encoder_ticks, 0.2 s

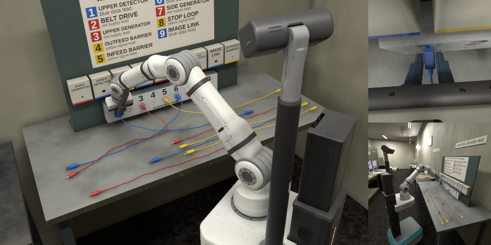R joints 4 41 79 -20 33 38, 788 -94 73, 44 -22 -87, -45 -89 0, 21. Torso joints 428. Base. Camera -336 871 936, 52 -66 -54, -81 -59 -6
2094,2519,2949,1816,2427,2476,21,428,0,0,2048

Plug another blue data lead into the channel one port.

2094,2519,2949,1815,2426,2476,30,428,0,0,2048
